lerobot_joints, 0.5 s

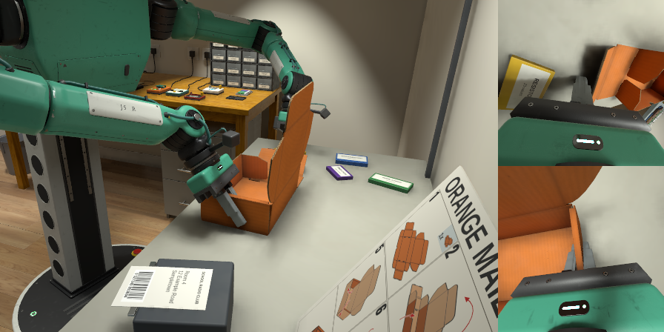R joints 81 29 -108 106 37 -60 82, 626 -52 826, 58 16 -80, 26 -97 0, 9. L joints 66 68 -87 110 91 -54 52, 517 297 818, 11 -42 -90, 24 -87 43, 0. Torso joints 616. Base. Camera 1009 -572 1213, -53 75 -39, 81 59 3
{"right_j1.pos": 81.3, "right_j2.pos": 28.9, "right_j3.pos": -107.6, "right_j4.pos": 105.6, "right_j5.pos": 37.0, "right_j6.pos": -60.3, "right_j7.pos": 81.9, "right_grip.pos": 8, "left_j1.pos": 65.7, "left_j2.pos": 68.4, "left_j3.pos": -87.0, "left_j4.pos": 110.4, "left_j5.pos": 90.5, "left_j6.pos": -53.5, "left_j7.pos": 51.8, "left_grip.pos": 0, "t1.pos": 616.0, "forward.pos": 0.0, "left.pos": 0.0, "turn_left.pos": 0.0}

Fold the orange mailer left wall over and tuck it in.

{"right_j1.pos": 80.2, "right_j2.pos": 29.0, "right_j3.pos": -108.1, "right_j4.pos": 105.0, "right_j5.pos": 35.0, "right_j6.pos": -59.6, "right_j7.pos": 82.5, "right_grip.pos": 8, "left_j1.pos": 66.1, "left_j2.pos": 64.8, "left_j3.pos": -86.6, "left_j4.pos": 110.2, "left_j5.pos": 88.3, "left_j6.pos": -54.5, "left_j7.pos": 56.2, "left_grip.pos": 0, "t1.pos": 615.2, "forward.pos": 0.0, "left.pos": 0.0, "turn_left.pos": 0.0}
